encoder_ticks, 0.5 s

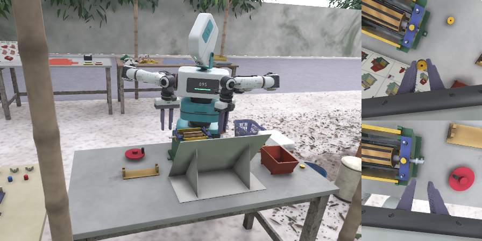R joints 111 42 -100 101 -74 91 37, 455 -187 170, 0 1 -100, 36 -93 0, 30. L joints 110 28 -98 90 108 -92 114, 476 114 188, 0 0 -100, -79 61 0, 25. Torso joints 290. Base. Camera 1764 -41 748, -93 -5 -37, -7 100 5
3308,2523,910,3198,1204,3079,2471,30,3303,2364,935,3076,3276,1003,3346,25,290,0,0,2048

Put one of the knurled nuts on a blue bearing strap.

3244,2598,862,3273,1124,3006,2465,30,3353,2252,915,3024,3338,1021,3754,0,291,0,0,2048
